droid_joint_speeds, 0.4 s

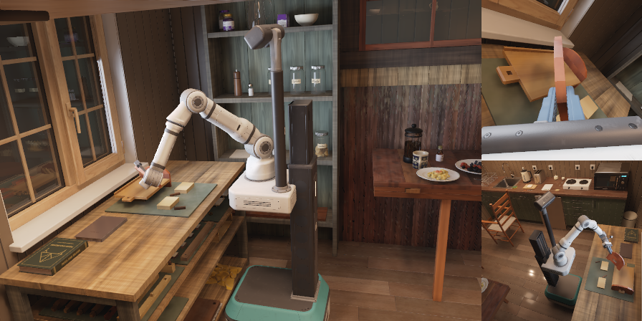R joints -46 45 105 106 -79 -71, 557 207 187, 57 -76 -30, -50 -61 61, 14. Torso joints 487. Base. Camera -472 1819 839, 31 -90 -31, -95 -31 -7

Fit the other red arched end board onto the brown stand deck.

[0.07, -0.07, 0.16, -0.60, 0.34, 0.63, 1.00, 0.000, 0.000, 0.000, 0.000]
